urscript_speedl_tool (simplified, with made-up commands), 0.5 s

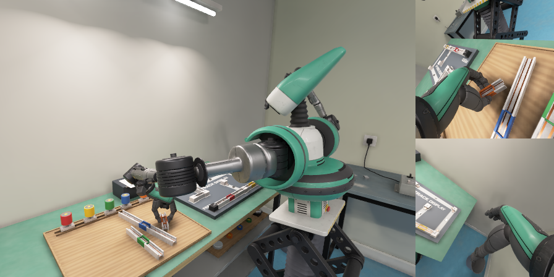R 394 85 1295, 0 100 0, -75 0 66, 96, tips 15 -12 123, 21 106 124, 4 106 125, -13 107 122, -28 104 102. L -158 503 796, -1 100 0, -94 0 -33, 17, tips 15 -31 124, 24 -64 125, 7 -64 125, -10 -41 58, -21 -41 53. Base. Camera 1351, 1 21 98, 100 -3 0

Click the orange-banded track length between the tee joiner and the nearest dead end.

right: speedl(in_tool([0.000, 0.000, 0.000, 0.00, 0.00, 0.00]), a=5)
right: rq_move(0)
right: set_thumb([0.000, 0.000, 0.000])
right: set_index([0.000, 0.000, 0.000])
right: set_middle([0.000, 0.000, 0.000])
right: set_ring([0.000, 0.000, 0.000])
right: set_little([0.000, 0.000, 0.000])
left: speedl(in_tool([-0.021, -0.042, -0.059, -0.03, 0.00, -0.05]), a=5)
left: rq_move(248)
left: set_thumb([0.001, 0.004, 0.003])
left: set_index([0.000, -0.004, 0.002])
left: set_middle([0.002, -0.003, 0.002])
left: set_ring([-0.002, -0.002, -0.001])
left: set_little([-0.001, -0.002, -0.002])
set_base([0.000, 0.000, 0.000])
